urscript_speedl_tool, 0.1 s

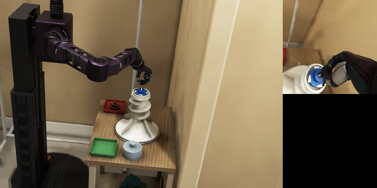R 92 898 1697, 0 100 0, 79 0 61, 25, tips 13 21 104, 20 59 105, 5 58 105, -9 35 47, -18 35 42. Base. Camera 1208, 5 50 87, 100 -10 0

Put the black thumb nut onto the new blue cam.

speedl(in_tool([-0.001, -0.001, 0.026, 0.00, 0.00, 0.00]), a=5)
rq_move(223)
set_thumb([0.000, 0.000, 0.000])
set_index([0.000, 0.000, 0.000])
set_middle([0.000, 0.000, 0.000])
set_ring([0.000, 0.000, 0.000])
set_little([0.000, 0.000, 0.000])
set_base([0.000, 0.000, 0.00])
